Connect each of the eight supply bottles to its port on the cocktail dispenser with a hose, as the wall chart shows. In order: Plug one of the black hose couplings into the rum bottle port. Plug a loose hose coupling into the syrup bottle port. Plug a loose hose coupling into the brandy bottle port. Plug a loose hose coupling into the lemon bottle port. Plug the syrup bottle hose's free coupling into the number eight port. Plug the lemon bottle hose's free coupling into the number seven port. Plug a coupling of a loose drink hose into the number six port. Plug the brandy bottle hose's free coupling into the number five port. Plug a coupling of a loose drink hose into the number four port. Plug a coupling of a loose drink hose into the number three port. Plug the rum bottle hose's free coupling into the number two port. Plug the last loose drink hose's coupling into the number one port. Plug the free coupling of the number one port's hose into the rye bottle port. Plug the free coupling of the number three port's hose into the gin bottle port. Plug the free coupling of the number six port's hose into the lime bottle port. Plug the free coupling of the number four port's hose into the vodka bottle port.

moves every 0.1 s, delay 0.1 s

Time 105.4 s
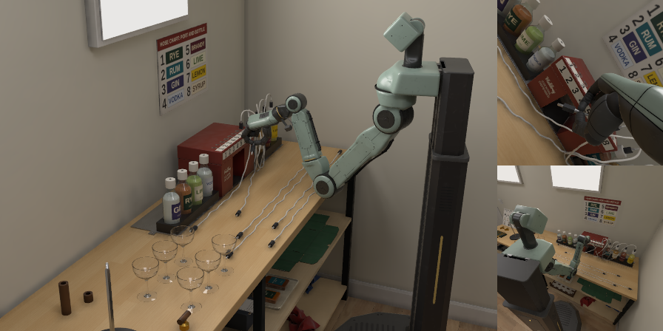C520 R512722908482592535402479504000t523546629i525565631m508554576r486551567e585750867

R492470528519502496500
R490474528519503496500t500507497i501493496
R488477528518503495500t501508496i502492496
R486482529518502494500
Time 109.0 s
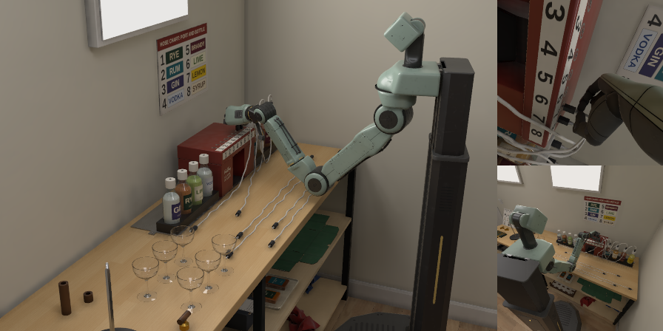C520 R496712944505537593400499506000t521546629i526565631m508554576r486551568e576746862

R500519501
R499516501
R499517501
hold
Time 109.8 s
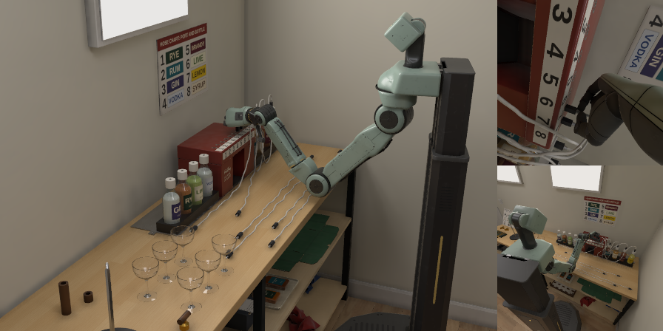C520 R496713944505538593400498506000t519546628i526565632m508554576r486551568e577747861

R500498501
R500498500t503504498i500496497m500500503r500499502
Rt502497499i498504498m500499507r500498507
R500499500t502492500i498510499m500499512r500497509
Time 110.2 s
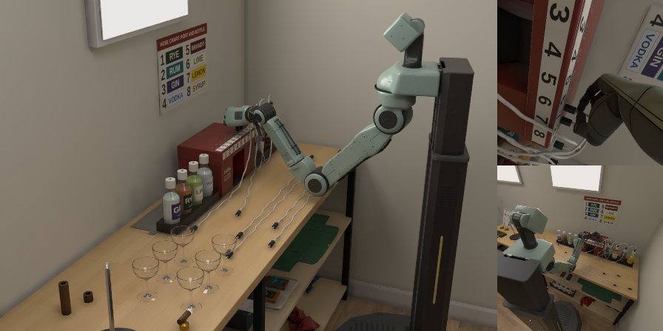C520 R495713944506538592400500506000t521545629i525565631m508554577r486551569e576747862

Rt501492501i498510500m500499510r500499507
Rt500494501m500498505r500499506
Rt500498500m500500503
Rr500500502
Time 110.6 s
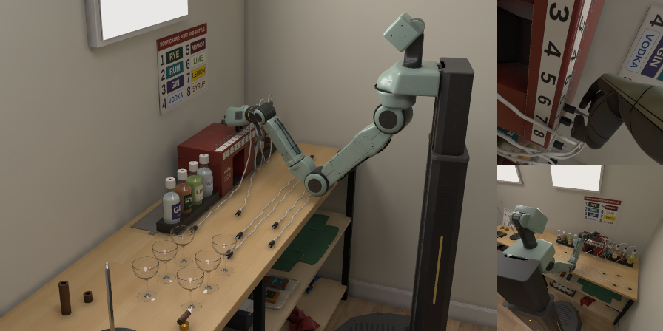C520 R495713944506538592400500506007t522537629i524576631m508552589r487548580e576746862

hold
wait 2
R500491489498500501500
R500483477495501502500
R501483465490501505500
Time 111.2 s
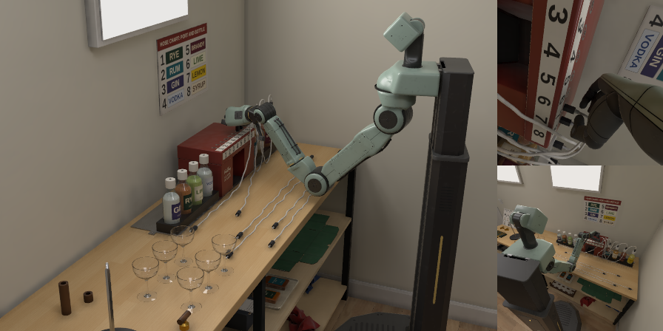C520 R495711943505539592400499506008t522537628i523576631m508552590r487548580e576746861

R503489458486502507500
R504496453485503507500
R504502450485502507500
R504506448485502507500
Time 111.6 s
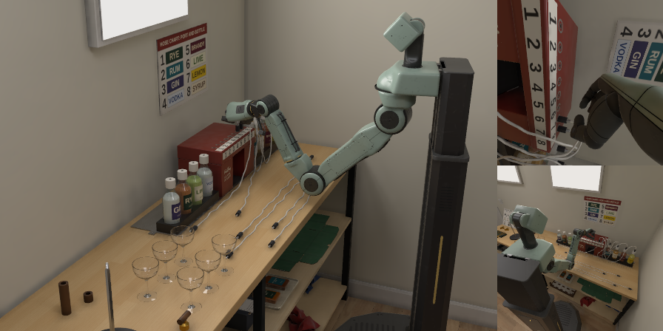C520 R496707925503555584401491509008t522537628i523576631m508552590r487548580e571744857

R504508448486502506500
R504510449487502506500
R504512449486502506500
R503513450486502505500
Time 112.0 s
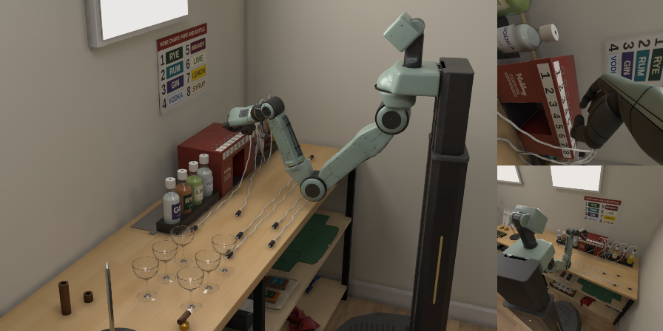C520 R498711902498571571402483514008t522537628i523576631m508552590r487548580e571746848

R502515450486502505500
R502517450486502505500
R501518451486502505500
R501520453485502504500
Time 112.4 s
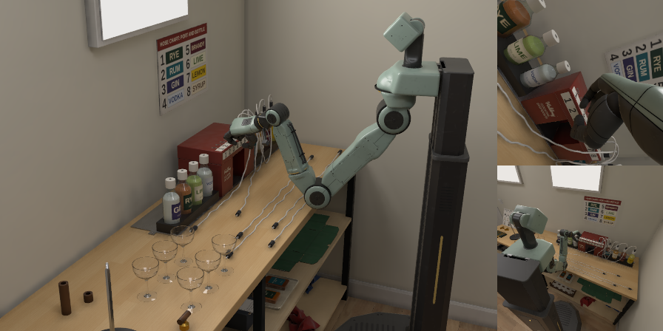C520 R498718879493583555405478521008t522537628i523576631m508552590r487548580e573750839

R501522454485502504500
R501523454485502504500
R501524455484501503500
R501525455484501503500
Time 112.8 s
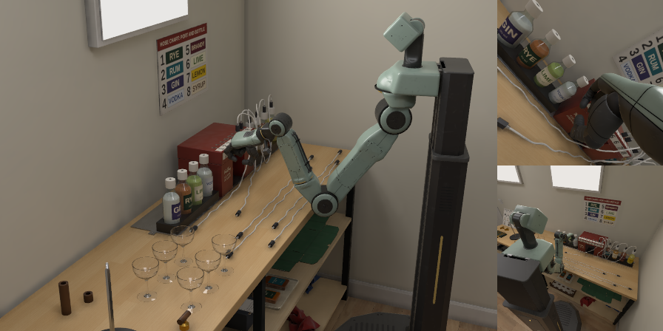C520 R498727857488592537407476529008t522537628i523576631m508552590r487548580e578754831

R501525456484502503500
R502525456484502503500
R502526455485501502500
R503525455484501502500
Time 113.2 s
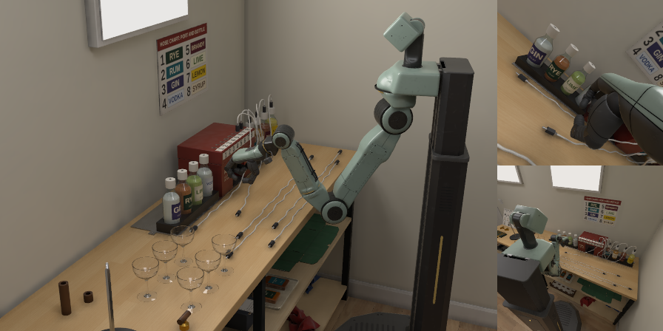C520 R499739837484598514409480536008t522537628i523576631m508552590r487548580e586759826

R503524456483502502500
R503524456483502501500
R504524457482502501500
R504523461482502501500
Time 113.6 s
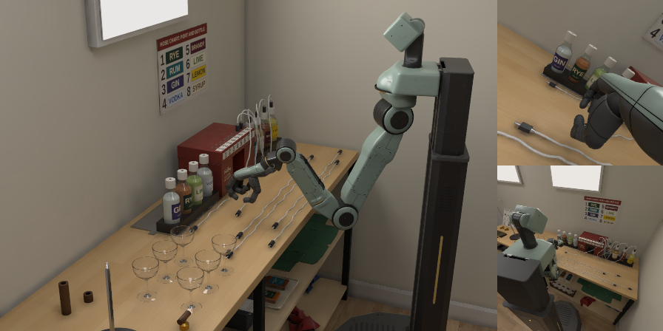C520 R500750816482598491411487543008t522537628i523576631m508552590r487548580e595763822

R504523468482502501500
R503521479484501501500
R502516490487501501500
R501508498493501501500
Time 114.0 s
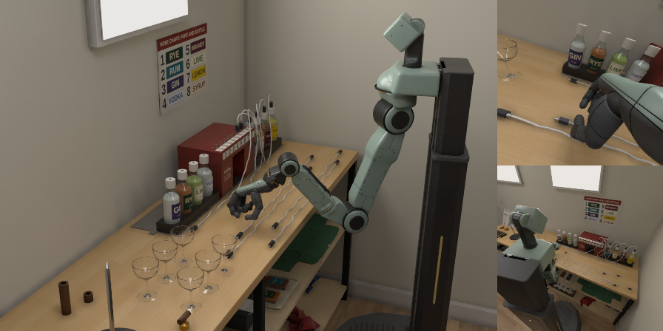C520 R501759800480592467412498548008t522537628i523576631m508552590r487548580e604766822

R500503500
R500500500499500500500
R500500500
hold
